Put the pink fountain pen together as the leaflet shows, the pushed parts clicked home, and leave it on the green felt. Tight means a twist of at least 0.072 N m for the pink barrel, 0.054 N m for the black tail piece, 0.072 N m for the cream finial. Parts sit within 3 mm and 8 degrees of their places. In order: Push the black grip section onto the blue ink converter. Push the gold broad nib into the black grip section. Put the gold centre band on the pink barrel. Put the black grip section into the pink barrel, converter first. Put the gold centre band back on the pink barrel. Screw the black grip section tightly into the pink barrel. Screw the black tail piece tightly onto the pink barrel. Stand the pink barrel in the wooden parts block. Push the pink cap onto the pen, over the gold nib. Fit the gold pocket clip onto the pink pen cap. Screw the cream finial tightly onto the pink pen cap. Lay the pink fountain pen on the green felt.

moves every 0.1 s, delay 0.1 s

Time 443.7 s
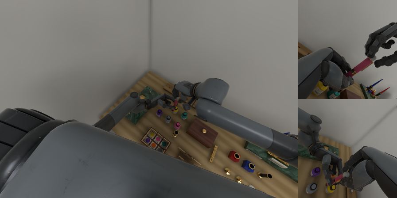C560 R537627322501600500451501587019t516528624i525563625m506565625r487542558e616584242 L537649324587501450450502413008t517466623i525441625m506441624r486458556e430621262 E520560

R502500500500453500500t500499500r500499506
R501499501500457500500r500499505
R500498501499464500500r500499505 Lt502480493m500510495
R499498499499475500500
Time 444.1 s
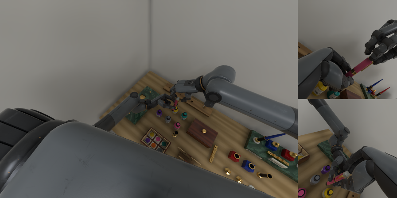C560 R538628321501600501408501539025t516526624i525567625m506568625r487540565e620570248 L537649324587501450450502413008t517466623i525441625m506441624r486458556e429621261 E520560

R499499499500488501500
R500500499500497500500
hold
hold
